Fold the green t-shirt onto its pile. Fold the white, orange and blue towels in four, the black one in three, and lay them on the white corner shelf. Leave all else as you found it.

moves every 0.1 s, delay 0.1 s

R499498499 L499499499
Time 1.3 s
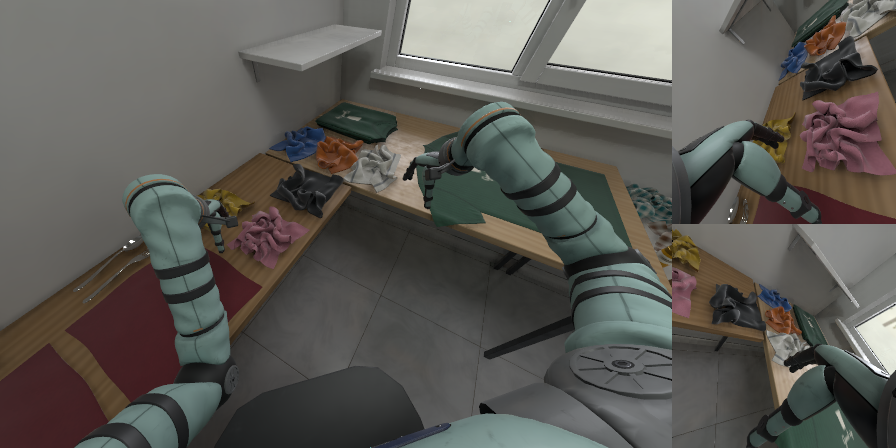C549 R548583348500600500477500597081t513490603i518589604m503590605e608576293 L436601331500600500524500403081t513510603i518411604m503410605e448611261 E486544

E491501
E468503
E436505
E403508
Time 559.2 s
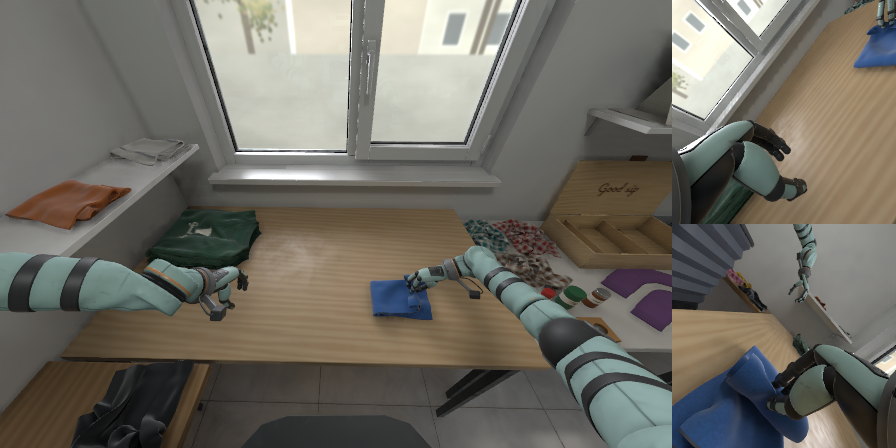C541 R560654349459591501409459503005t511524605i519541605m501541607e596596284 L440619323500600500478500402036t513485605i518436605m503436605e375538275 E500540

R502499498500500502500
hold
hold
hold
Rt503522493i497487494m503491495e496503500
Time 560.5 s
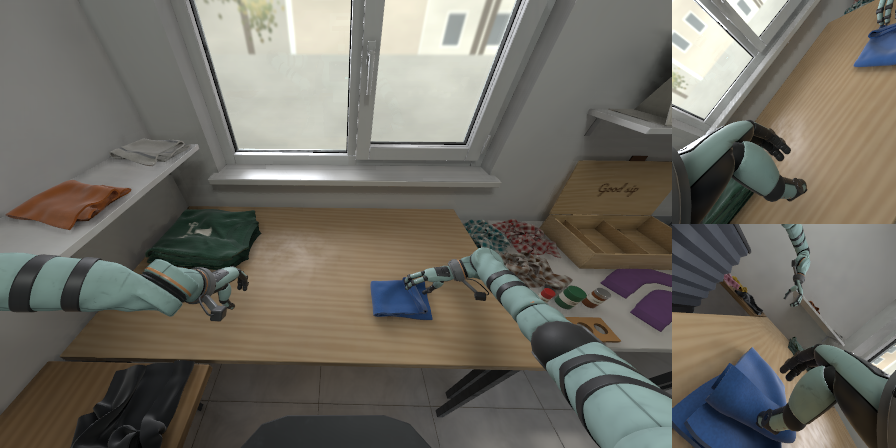C541 R563653349456590501410456503055t513506604i518574605m504572605e594598284 L440619323500600500478500402036t513485605i518436605m503436605e375538275 E500540

R506498499i500499500
R506498498
R505497498
R505497499
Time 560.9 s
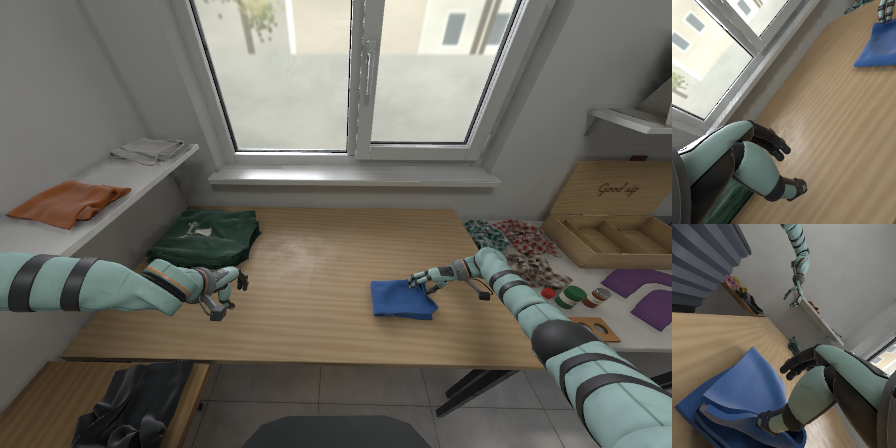C541 R566653349456590501410456503055t513505604i518573605m503573605e594597284 L440619323500600500478500402036t513485605i518436605m503436605e375538275 E500540

R505498499
R505498499
R505496499
R503490498
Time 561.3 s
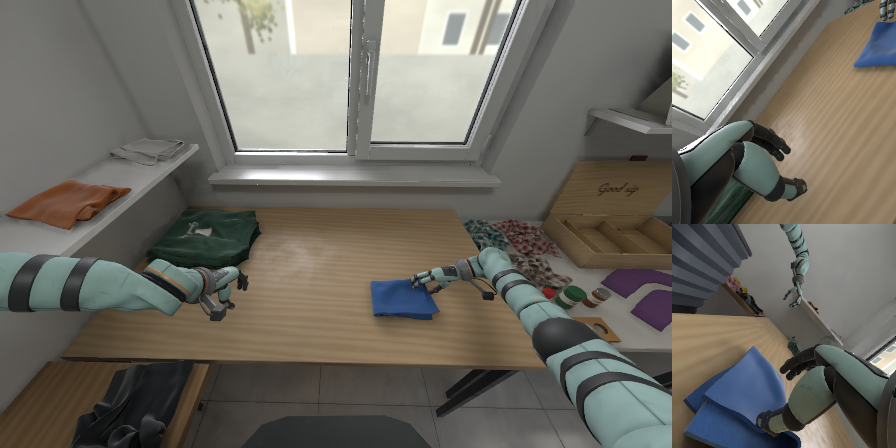C541 R568652349456590501410456503055t513505604i518573605m503573605e594597285 L440619323500600500478500402036t513485605i518436605m503436605e375538275 E500540

R501484498500500499500
R500478499500500496500
R497475500500500493500
R493479501500500490500
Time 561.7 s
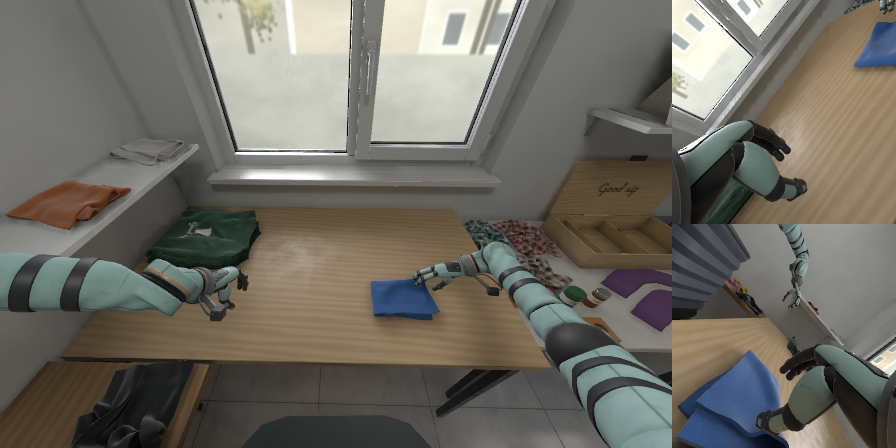C541 R569646349459591501409459503055t513505604i518573605m503573605e599596281 L440619323500600500478500402036t513485605i518436605m503436605e375538275 E500540

R490486502499500487500
R486492504499500485500
R483497505500500485500
R483500505500500488500
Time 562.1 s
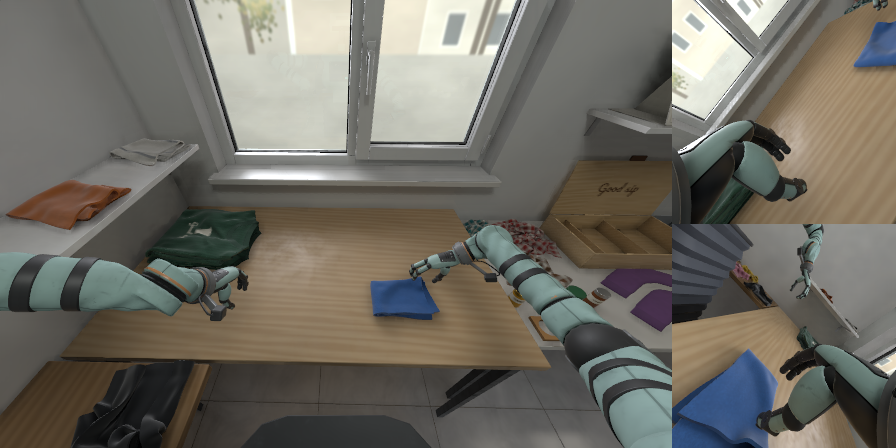C541 R565640350478597500403478504055t513505604i518573605m503573605e603593281 L440619323500600500478500402036t513485605i518436605m503436605e375538275 E500540

R486501503500500492500
R492500501500499496500
hold
R500499499500500500500
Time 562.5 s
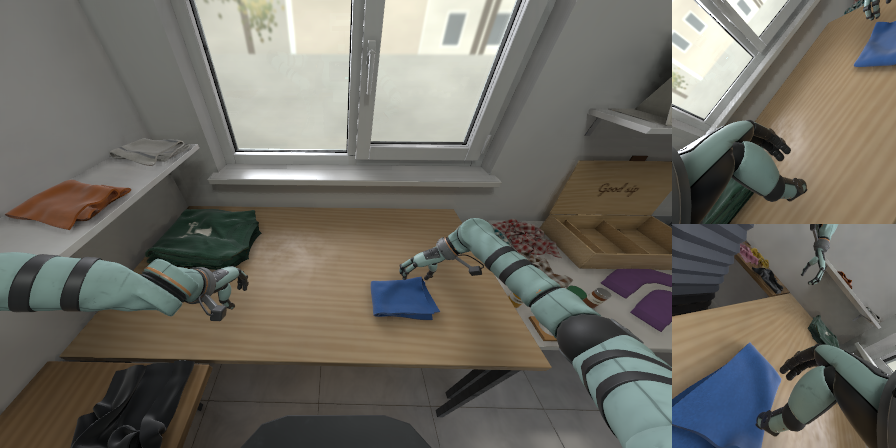C541 R560641352491600500400491503055t513505604i518573605m503573605e601592284 L440619323500600500478500402036t513485605i518436605m503436605e375538275 E500540

hold
hold
R496502498500500499500
R491506498
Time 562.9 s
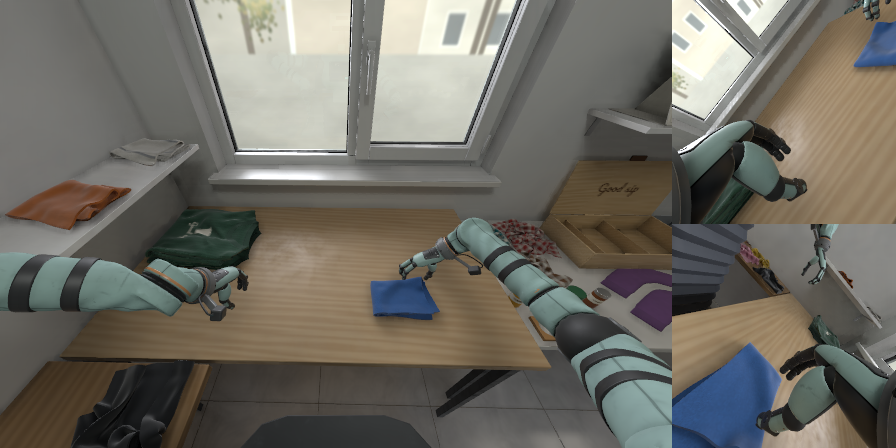C541 R560641352491600500400491503055t513505604i518573605m503573605e601592284 L440619323500600500478500402036t513485605i518436605m503436605e375538275 E500540

R488510497500500498500
R485514497500500497500
R484517497500500497500
R485518497500500497500
